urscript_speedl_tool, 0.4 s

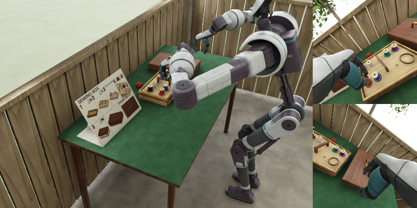R 330 937 1996, 1 100 0, -86 1 50, 48, tips 21 24 153, 30 92 154, 6 92 154. L 82 983 1686, 0 100 0, 87 0 -49, 7, tips 22 -43 153, 30 -73 154, 5 -69 155. Base. Camera 1158, 0 58 81, 100 -1 0

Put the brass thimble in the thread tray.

speedl(in_tool([0.000, 0.000, 0.000, 0.00, 0.00, 0.00]), a=5) # right
rq_move(152) # right
set_thumb([0.000, 0.000, 0.000]) # right
set_index([0.000, 0.000, 0.000]) # right
set_middle([0.000, 0.000, 0.000]) # right
speedl(in_tool([0.000, 0.000, 0.000, 0.00, 0.00, 0.00]), a=5) # left
rq_move(255) # left
set_thumb([0.000, 0.000, 0.000]) # left
set_index([0.000, 0.000, 0.000]) # left
set_middle([0.000, 0.000, 0.000]) # left
set_base([0.000, -0.025, 0.001])
